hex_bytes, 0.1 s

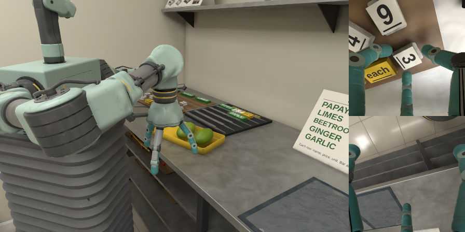R -25 335 595, 0 100 0, 29 0 96, 142, tips 0 -82 147, 71 41 147, -71 41 147. L -28 490 1424, 0 100 0, 67 0 -74, 52, tips 0 34 147, 30 -17 147, -29 -17 147. Base. Camera 523, 0 36 93, 100 0 0

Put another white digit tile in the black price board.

8008008008008008000008008008008008008008008008007FF7FE804800800800A1C800800800800800800800800800800800800
